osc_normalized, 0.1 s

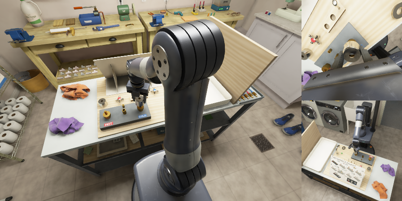R 444 63 139, 0 0 -100, -50 -86 0, 50. Base. Head -17 52. Camera 13 131 682, 59 -18 -79, -30 -96 0

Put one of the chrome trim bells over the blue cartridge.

[0.001, 0.002, -0.034, -0.002, -0.006, 0.000, 0.17, 0.000, 0.000, 0.000, 0.000, 0.000]
